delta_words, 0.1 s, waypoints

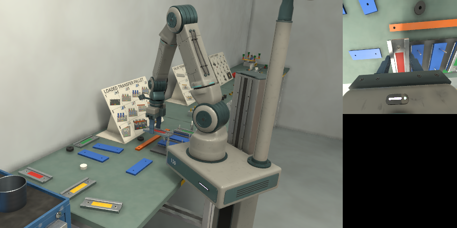R -41 569 1393, 0 100 0, 46 0 89, 52. Base. Camera 691, 2 33 94, 100 -7 0

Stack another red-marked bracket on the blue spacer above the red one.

R right 47 down 3 away 27 ccw 2 close 10 B501500500
